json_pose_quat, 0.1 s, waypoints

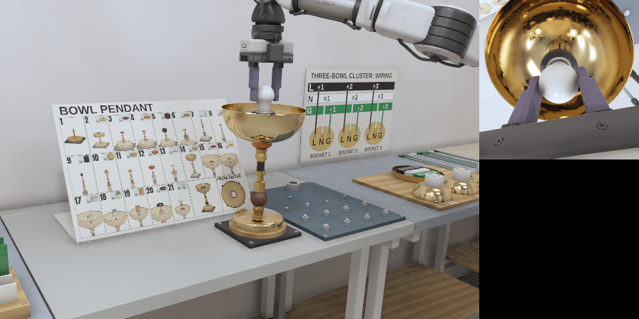R 603 525 315, -1 0 -100, -12 -99 0, 43. Base. Camera -248 1183 425, 80 -56 -23, -57 -82 4
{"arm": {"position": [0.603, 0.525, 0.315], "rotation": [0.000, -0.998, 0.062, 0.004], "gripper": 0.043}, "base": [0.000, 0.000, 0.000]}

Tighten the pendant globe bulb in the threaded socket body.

{"arm": {"position": [0.604, 0.524, 0.316], "rotation": [-0.003, -0.953, 0.302, 0.001], "gripper": 0.033}}
